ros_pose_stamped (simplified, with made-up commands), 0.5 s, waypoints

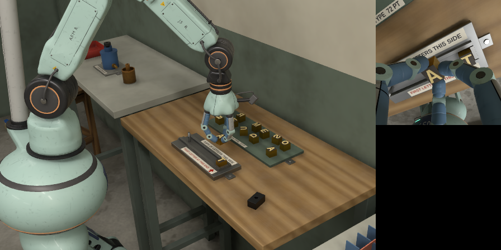R 356 -254 83, 0 3 -100, -87 -50 -1, 18, tips 0 -22 146, 7 4 145, -17 11 146. Base. Camera -289 -1203 756, 43 76 -48, 85 -53 -8
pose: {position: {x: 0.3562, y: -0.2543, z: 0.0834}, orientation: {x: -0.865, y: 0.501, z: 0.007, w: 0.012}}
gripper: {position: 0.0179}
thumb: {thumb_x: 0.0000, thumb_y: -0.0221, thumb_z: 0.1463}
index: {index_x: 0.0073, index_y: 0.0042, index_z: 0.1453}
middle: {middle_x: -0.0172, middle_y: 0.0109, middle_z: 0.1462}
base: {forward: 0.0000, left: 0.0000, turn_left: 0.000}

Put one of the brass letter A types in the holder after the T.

pose: {position: {x: 0.3257, y: -0.2470, z: 0.0678}, orientation: {x: -0.845, y: 0.534, z: 0.016, w: 0.017}}
gripper: {position: 0.0031}
thumb: {thumb_x: 0.0000, thumb_y: -0.0168, thumb_z: 0.1444}
index: {index_x: 0.0025, index_y: 0.0012, index_z: 0.1425}
middle: {middle_x: -0.0112, middle_y: 0.0049, middle_z: 0.1432}
base: {forward: -0.0001, left: 0.0000, turn_left: 0.000}
